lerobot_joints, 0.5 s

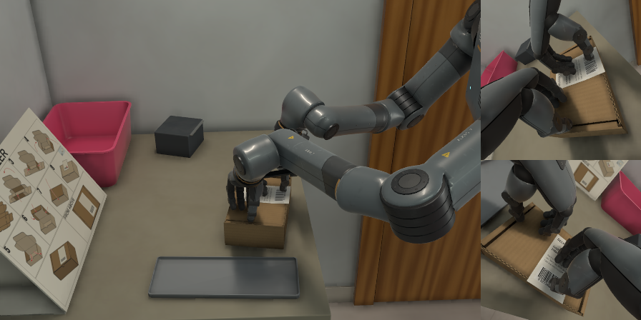R joints 30 11 -43 96 11 -90 48, 548 6 864, -20 -2 -98, 98 8 -20, 29, tips 17 23 123, 25 68 125, 6 70 125, -15 71 121. L joints 48 53 -60 98 78 -47 -20, 589 100 861, 3 1 -100, -40 92 0, 30, tips 16 -23 124, 26 -70 125, 6 -69 125, -15 -69 121. Torso joints 674. Base. Camera 393 1103 1577, 18 -85 -50, -98 -19 -3
{"right_j1.pos": 30.2, "right_j2.pos": 11.3, "right_j3.pos": -43.4, "right_j4.pos": 95.7, "right_j5.pos": 10.6, "right_j6.pos": -90.4, "right_j7.pos": 48.0, "right_grip.pos": 31, "right_thumb_x.pos": 16.9, "right_thumb_y.pos": 23.1, "right_thumb_z.pos": 123.3, "right_index_x.pos": 25.4, "right_index_y.pos": 67.9, "right_index_z.pos": 124.5, "right_middle_x.pos": 5.6, "right_middle_y.pos": 70.0, "right_middle_z.pos": 124.7, "right_ring_x.pos": -14.7, "right_ring_y.pos": 70.8, "right_ring_z.pos": 121.1, "left_j1.pos": 47.8, "left_j2.pos": 52.8, "left_j3.pos": -59.8, "left_j4.pos": 98.2, "left_j5.pos": 78.1, "left_j6.pos": -46.9, "left_j7.pos": -19.9, "left_grip.pos": 31, "left_thumb_x.pos": 15.7, "left_thumb_y.pos": -23.2, "left_thumb_z.pos": 124.1, "left_index_x.pos": 25.6, "left_index_y.pos": -70.1, "left_index_z.pos": 125.0, "left_middle_x.pos": 5.6, "left_middle_y.pos": -69.4, "left_middle_z.pos": 125.1, "left_ring_x.pos": -14.5, "left_ring_y.pos": -68.8, "left_ring_z.pos": 121.0, "t1.pos": 673.6, "forward.pos": 0.0, "left.pos": 0.0, "turn_left.pos": 0.0}

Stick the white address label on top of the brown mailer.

{"right_j1.pos": 27.5, "right_j2.pos": 12.4, "right_j3.pos": -45.2, "right_j4.pos": 100.1, "right_j5.pos": 6.1, "right_j6.pos": -88.9, "right_j7.pos": 50.4, "right_grip.pos": 35, "right_thumb_x.pos": 16.7, "right_thumb_y.pos": 23.3, "right_thumb_z.pos": 123.6, "right_index_x.pos": 26.2, "right_index_y.pos": 73.6, "right_index_z.pos": 125.0, "right_middle_x.pos": 5.6, "right_middle_y.pos": 71.0, "right_middle_z.pos": 124.7, "right_ring_x.pos": -14.5, "right_ring_y.pos": 71.2, "right_ring_z.pos": 121.1, "left_j1.pos": 47.7, "left_j2.pos": 52.1, "left_j3.pos": -60.8, "left_j4.pos": 96.9, "left_j5.pos": 77.7, "left_j6.pos": -47.3, "left_j7.pos": -20.2, "left_grip.pos": 31, "left_thumb_x.pos": 16.8, "left_thumb_y.pos": -24.6, "left_thumb_z.pos": 123.1, "left_index_x.pos": 25.6, "left_index_y.pos": -72.1, "left_index_z.pos": 126.0, "left_middle_x.pos": 5.6, "left_middle_y.pos": -68.5, "left_middle_z.pos": 124.1, "left_ring_x.pos": -14.8, "left_ring_y.pos": -69.0, "left_ring_z.pos": 121.0, "t1.pos": 672.8, "forward.pos": -0.1, "left.pos": 0.0, "turn_left.pos": 0.0}
